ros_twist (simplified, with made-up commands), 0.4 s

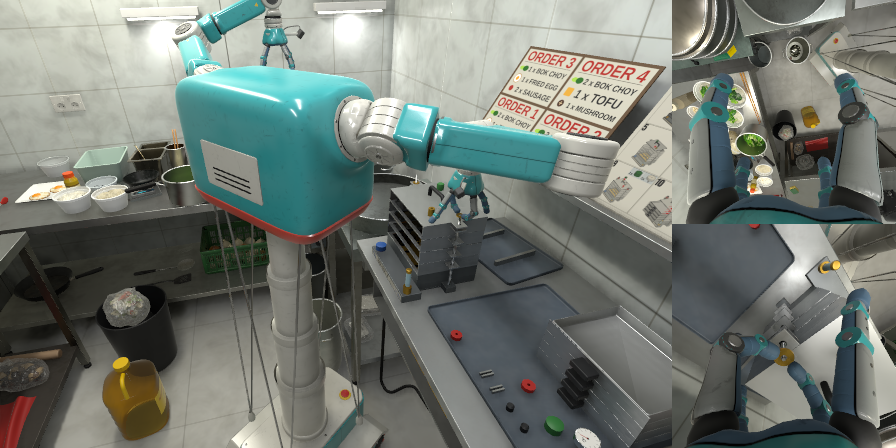R 311 -338 250, 0 1 -100, 54 84 1, 17, tips 0 -15 111, 84 0 118, 0 15 111, -79 0 120. L 396 416 536, 0 0 -100, 0 -100 0, 126, tips 0 73 123, 73 0 123, 0 -73 123, -73 0 123. Base. Camera -541 -649 746, 65 56 -52, 65 -76 -2

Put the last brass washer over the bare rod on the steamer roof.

right_twist: {linear: {x: 0.000, y: 0.000, z: -0.024}, angular: {x: 0.00, y: 0.00, z: 0.00}}
right_gripper: {position: 0.002}
right_thumb: {thumb_x: 0.000, thumb_y: 0.000, thumb_z: 0.000}
right_index: {index_x: 0.000, index_y: 0.000, index_z: 0.000}
right_middle: {middle_x: 0.000, middle_y: 0.000, middle_z: 0.000}
right_ring: {ring_x: 0.000, ring_y: 0.000, ring_z: 0.000}
left_twist: {linear: {x: 0.000, y: 0.000, z: 0.000}, angular: {x: 0.00, y: 0.00, z: 0.00}}
left_gripper: {position: 0.126}
left_thumb: {thumb_x: 0.000, thumb_y: 0.000, thumb_z: 0.000}
left_index: {index_x: 0.000, index_y: 0.000, index_z: 0.000}
left_middle: {middle_x: 0.000, middle_y: 0.000, middle_z: 0.000}
left_ring: {ring_x: 0.000, ring_y: 0.000, ring_z: 0.000}
cmd_vel: {linear: {x: 0.000, y: 0.000}, angular: {z: 0.000}}
